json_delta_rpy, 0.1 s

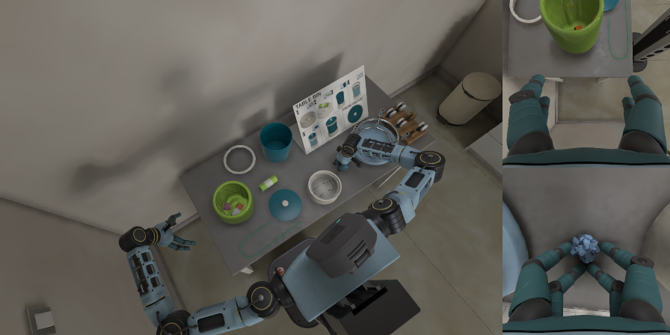R 387 -417 17, 0 0 -100, -18 98 0, 37, tips 19 -26 131, 19 28 131, -19 8 131, -19 -8 131. L 443 390 266, 0 -50 -87, -100 0 0, 112, tips 19 66 131, 19 -66 131, -19 -66 131, -19 66 131. Base. Camera 91 176 1313, 38 -14 -91, -52 -85 -9

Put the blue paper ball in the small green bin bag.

{"right": {"grip": 0.32, "thumb": {"thumb_x": 0.0, "thumb_y": 2.0, "thumb_z": -0.5}, "index": {"index_x": 0.0, "index_y": -3.1, "index_z": -0.5}, "middle": {"middle_x": 0.0, "middle_y": -0.9, "middle_z": -1.0}, "ring": {"ring_x": 0.0, "ring_y": 0.9, "ring_z": -1.0}}}
